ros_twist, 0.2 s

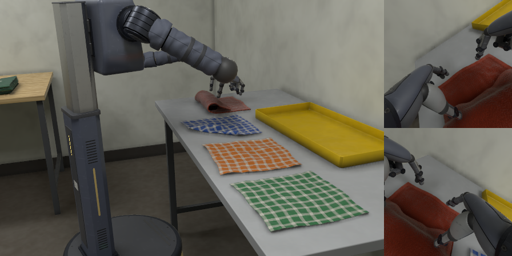R 581 -38 73, 9 20 -98, 97 -23 4, 90, tips 15 -7 125, 23 96 127, 6 101 125, -10 40 66, -22 39 59. L 629 90 74, -5 -21 -98, -91 42 -5, 93, tips 15 7 124, 24 -101 125, 6 -101 125, -10 -40 66, -21 -39 60. Base. Camera -540 -1517 530, 50 81 -32, 85 -53 -4

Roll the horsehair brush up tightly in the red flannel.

right_twist: {linear: {x: -0.145, y: 0.057, z: 0.039}, angular: {x: -0.11, y: -0.29, z: -0.08}}
right_gripper: {position: 0.090}
right_thumb: {thumb_x: 0.000, thumb_y: 0.000, thumb_z: 0.000}
right_index: {index_x: 0.000, index_y: 0.000, index_z: 0.000}
right_middle: {middle_x: 0.000, middle_y: 0.000, middle_z: 0.000}
right_ring: {ring_x: 0.000, ring_y: 0.000, ring_z: 0.000}
right_little: {little_x: 0.000, little_y: 0.000, little_z: 0.000}
left_twist: {linear: {x: -0.151, y: 0.043, z: 0.041}, angular: {x: -0.11, y: -0.28, z: -0.05}}
left_gripper: {position: 0.092}
left_thumb: {thumb_x: 0.000, thumb_y: 0.000, thumb_z: 0.000}
left_index: {index_x: 0.000, index_y: 0.000, index_z: 0.000}
left_middle: {middle_x: 0.000, middle_y: 0.000, middle_z: 0.000}
left_ring: {ring_x: 0.000, ring_y: 0.000, ring_z: 0.000}
left_little: {little_x: 0.000, little_y: 0.000, little_z: 0.000}
cmd_vel: {linear: {x: 0.000, y: 0.000}, angular: {z: 0.00}}
